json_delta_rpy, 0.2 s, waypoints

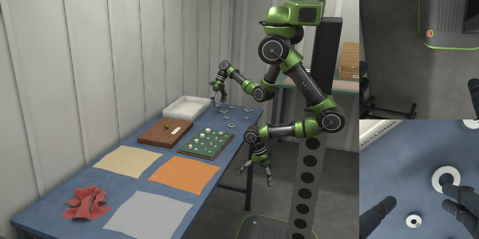R 503 -399 950, -1 -4 -100, -43 -90 4, 60, tips 0 -39 145, 12 38 146, -12 38 146. L 117 212 804, 19 -6 -98, -98 7 -20, 126, tips 0 75 145, 12 -74 147, -12 -74 147. Base. Camera -122 1648 1690, 38 -85 -38, -91 -40 -1

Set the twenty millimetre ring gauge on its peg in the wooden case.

{"right": {"position": {"x": 19.3, "y": -52.4, "z": 0.2}, "rotation": {"roll": 0.0, "pitch": 0.2, "yaw": -0.6}, "grip": 0.49, "thumb": {"thumb_x": 0.0, "thumb_y": -0.3, "thumb_z": 0.0}, "index": {"index_x": 0.0, "index_y": 0.4, "index_z": 0.0}, "middle": {"middle_x": 0.0, "middle_y": 0.6, "middle_z": 0.0}}, "left": {"position": {"x": -0.2, "y": 0.2, "z": -0.1}}, "base": {"forward": 0.0, "left": 0.2, "turn_left": 0.0}}
